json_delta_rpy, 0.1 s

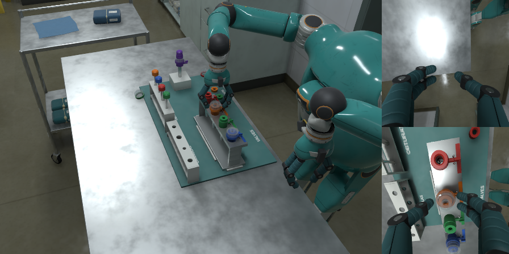R 451 -140 156, 1 0 -100, -100 7 -1, 44, tips 0 -31 145, 12 30 146, -12 30 147. L 400 337 251, 1 0 -100, -98 17 -1, 34, tips 0 26 145, 12 -25 147, -12 -25 146. Base. Camera 857 822 945, -23 -72 -65, -95 31 0

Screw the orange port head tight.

{"right": {"position": {"x": -0.1, "y": 0.4, "z": -0.4}, "rotation": {"roll": -0.3, "pitch": 0.1, "yaw": 12.4}, "grip": 0.36}}
